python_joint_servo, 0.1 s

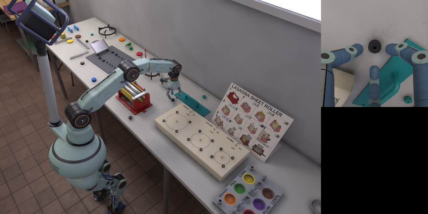R joints 11 51 54 1 67 -5, 632 -125 52, -1 0 -100, 99 -10 -1, 41, tips 0 -29 146, 25 15 147, -25 14 147. Torso joints 261. Base. Camera -414 -1021 1250, 52 51 -69, 70 -71 0
arm.servo_j([0.190, 0.887, 0.938, 0.025, 1.174, -0.096])
arm.gripper.move(0.041)
arm.move_thumb(0.000, -0.029, 0.146)
arm.move_index(0.025, 0.015, 0.147)
arm.move_middle(-0.025, 0.014, 0.147)
torso.move(0.261)
base.move(0.000, 0.000, 0.000)

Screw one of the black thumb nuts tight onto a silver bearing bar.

arm.servo_j([0.189, 0.895, 0.973, 0.028, 1.118, -0.106])
arm.gripper.move(0.042)
arm.move_thumb(0.000, -0.030, 0.147)
arm.move_middle(-0.025, 0.015, 0.147)
